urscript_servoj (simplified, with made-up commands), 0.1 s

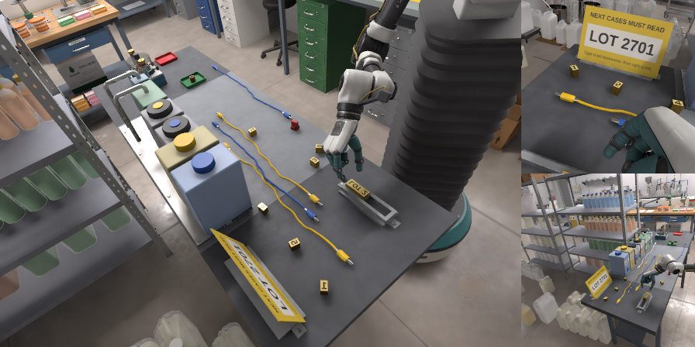R joints 3 22 104 12 -62 57, 504 -340 84, 30 36 -88, 76 -65 -1, 24, tips 16 20 124, 16 74 126, 7 43 70, -10 41 60, -21 39 55. Torso joints 443. Base. Camera 1044 -369 685, -62 -26 -74, -24 96 -14
servoj([0.0508, 0.3903, 1.8223, 0.2089, -1.0903, 0.9999])
rq_move(192)
set_thumb([0.016, 0.020, 0.124])
set_index([0.016, 0.074, 0.126])
set_middle([0.007, 0.043, 0.070])
set_ring([-0.010, 0.041, 0.060])
set_little([-0.021, 0.039, 0.055])
set_torso([0.443])
set_base([0.000, 0.000, 0.0000])

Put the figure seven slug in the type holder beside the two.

servoj([0.0167, 0.5292, 1.8665, 0.1966, -1.2461, 0.9865])
rq_move(191)
set_thumb([0.016, 0.019, 0.124])
set_middle([0.007, 0.043, 0.073])
set_ring([-0.010, 0.041, 0.064])
set_little([-0.021, 0.039, 0.057])
set_base([0.000, 0.000, 0.0002])
